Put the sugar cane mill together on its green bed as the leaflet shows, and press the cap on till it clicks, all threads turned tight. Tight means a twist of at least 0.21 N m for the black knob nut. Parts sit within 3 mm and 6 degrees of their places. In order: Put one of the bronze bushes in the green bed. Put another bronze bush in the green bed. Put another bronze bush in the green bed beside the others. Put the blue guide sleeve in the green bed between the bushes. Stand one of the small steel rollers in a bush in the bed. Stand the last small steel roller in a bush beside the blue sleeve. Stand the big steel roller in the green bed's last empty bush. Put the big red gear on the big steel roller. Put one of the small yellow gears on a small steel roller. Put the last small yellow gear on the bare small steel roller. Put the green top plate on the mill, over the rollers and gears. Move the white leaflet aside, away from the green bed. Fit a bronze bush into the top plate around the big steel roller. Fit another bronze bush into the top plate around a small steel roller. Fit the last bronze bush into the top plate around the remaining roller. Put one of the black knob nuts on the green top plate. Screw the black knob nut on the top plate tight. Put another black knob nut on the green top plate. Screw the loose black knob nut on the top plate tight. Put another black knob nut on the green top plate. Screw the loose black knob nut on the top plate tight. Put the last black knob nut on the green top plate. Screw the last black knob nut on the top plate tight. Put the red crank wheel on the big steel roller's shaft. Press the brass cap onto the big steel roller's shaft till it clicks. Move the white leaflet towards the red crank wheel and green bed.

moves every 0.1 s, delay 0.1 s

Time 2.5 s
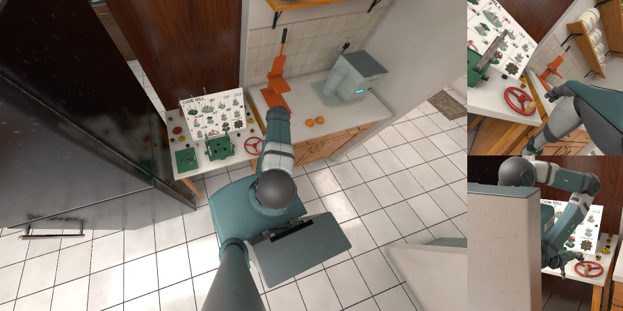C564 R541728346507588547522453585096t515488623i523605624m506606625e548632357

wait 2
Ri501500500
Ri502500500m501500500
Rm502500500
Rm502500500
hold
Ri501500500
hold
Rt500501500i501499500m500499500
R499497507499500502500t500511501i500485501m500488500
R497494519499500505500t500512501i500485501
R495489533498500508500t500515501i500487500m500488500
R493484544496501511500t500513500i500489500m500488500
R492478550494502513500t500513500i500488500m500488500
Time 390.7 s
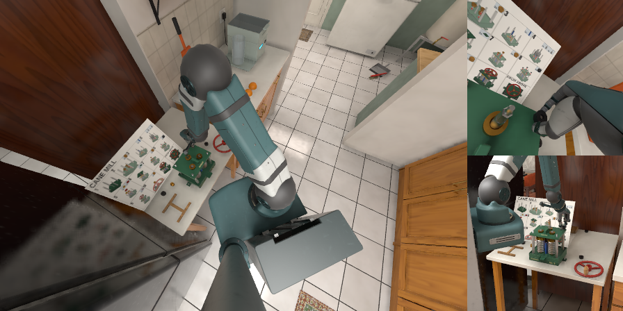C564 R441686357498600501428498570016t516524625i515566626m507545570e488552317

Rt490500500i510500500
Rt485505500i514496500
Rt486508500i513494500
Rt493509499i506492499
Rt502511499i498489498
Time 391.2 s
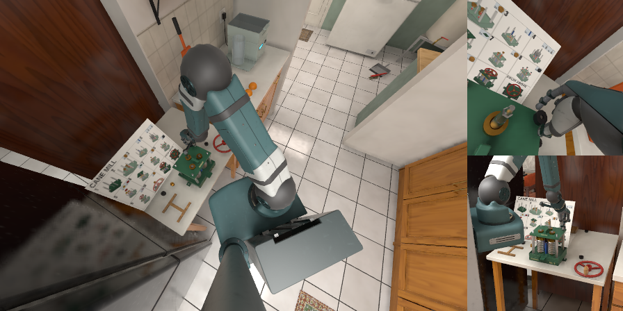C564 R441686357498600501428498570009t499529625i531561626m507545570e488552317

Rt509513498i493487496
Rt512509499
hold
Rt511507499i494491497
Rt512508499
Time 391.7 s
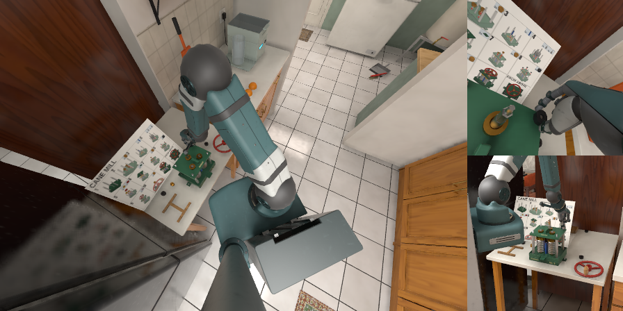C564 R441686357498600501428498570004t503532625i528558626m507545570e488552317

Rt512509498i493491497
Rt513510497i494490496
Rt513511497i494490496
Rt512512496i495489496
Rt511514496i496488496
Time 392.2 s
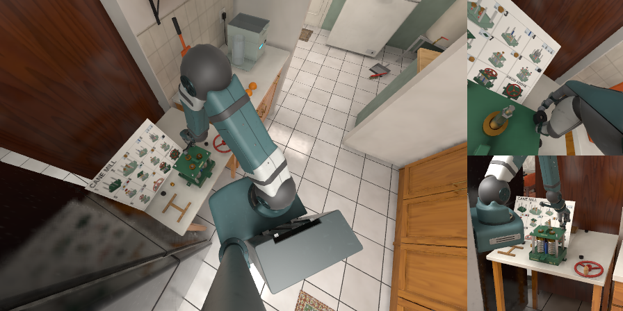C564 R441686357498600501428498570011t511527625i519562626m507545570e488552317

Rt506500500i496501500
Rt504498500i498503500
Rt502496500i499505500
Rt499497499i502504499
Rt492499500i507502500
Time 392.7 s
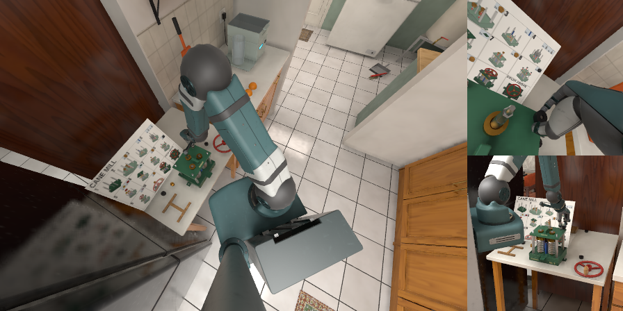C564 R441686357498600501428498570016t516524625i515566626m507545570e488552317

Rt487503500i513497500
Rt485507500i514494500
Rt490508500i509492500
Rt499510500i501491499
Rt507512499i495488497
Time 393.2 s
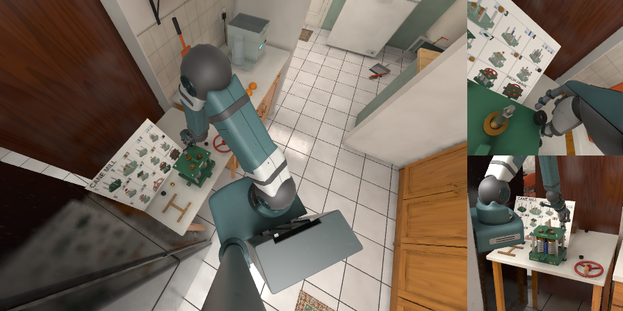C564 R441686357498600501428498570008t499529625i531561626m507545570e488552317

Rt511513498i493486496
Rt511508499i494490497
R500500500t511508499i494491497
Rt511508498
Rt512509498i494491496
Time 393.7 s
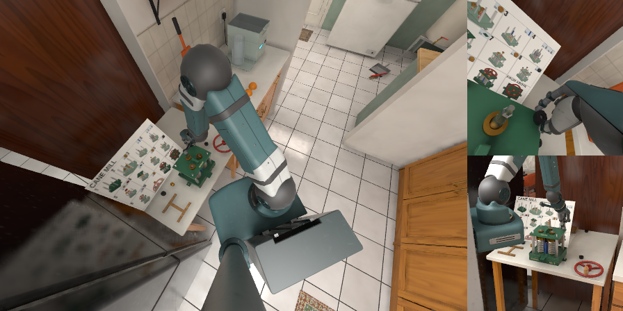C564 R441686357498600501428498570005t503531625i527558626m507545570e488552317

Rt512510497i493491496
Rt513511497i493490496
Rt513512497i494489496
Rt512513496i496488496
hold
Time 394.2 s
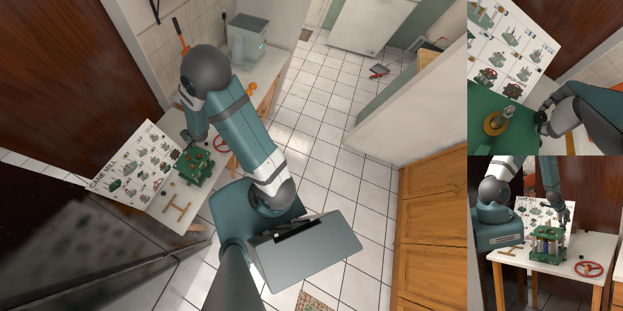C564 R441686357498600501428498570012t512527625i518563627m507545570e488552317

Rt504500499i497502499
Rt502497500i498505500
Rt501496500i500505500
Rt496498500i505502500
Rt489501500i511499500
